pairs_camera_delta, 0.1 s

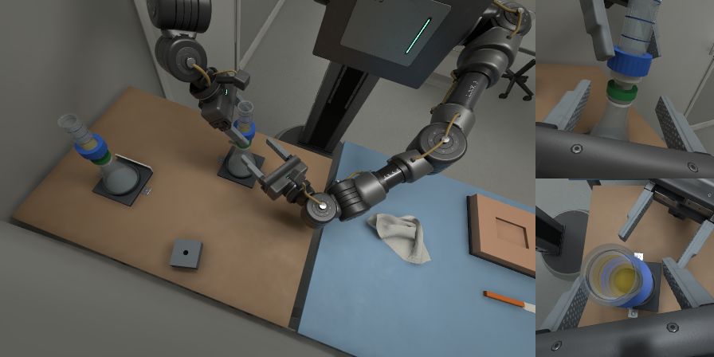R -56 -128 599, 47 42 78, -5 89 -46, 82. L -24 -69 623, -67 -69 26, 73 -56 38, 75. Camera 685, 12 -45 -89

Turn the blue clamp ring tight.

R: position x=-9 y=-8 z=-15 rotation rx=-0.1 ry=+0.1 rz=+0.0 | L: position x=-1 y=+1 z=+0 rotation rx=+0.0 ry=+0.1 rz=-0.1
